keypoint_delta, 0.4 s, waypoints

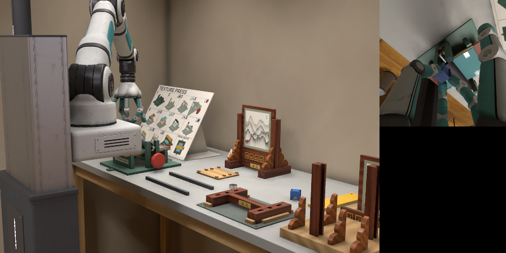R -243 330 2052, 1 99 -15, 60 -12 -79, 21, tips 0 -19 146, 92 -30 144, 11 15 146, -11 15 146, -90 -29 145. Base. Camera 494, 0 17 99, 100 0 0

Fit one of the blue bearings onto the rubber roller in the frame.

R500517497510498492492502515t500513493i500500500m498489495r500491497l500500500 B500500500
